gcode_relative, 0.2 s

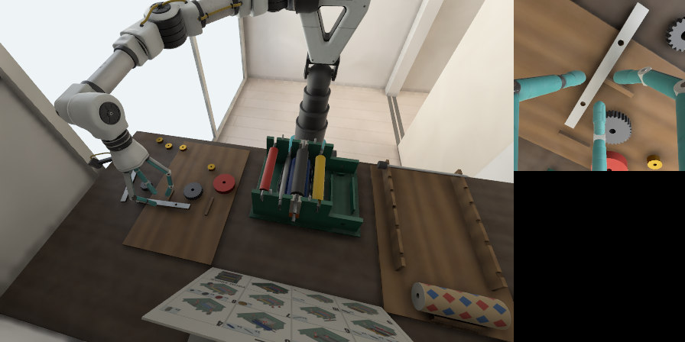R 695 -437 60, 6 12 -99, -100 1 -6, 37, tips 0 -25 200, 22 13 199, -21 12 200. Base. Camera 1005 -40 644, -61 -17 -77, -22 97 -4

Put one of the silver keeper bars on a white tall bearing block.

G91 G1 X-0.5 Y0.3 Z-17.5 A0.0 B0.0 C0.0 S37.7
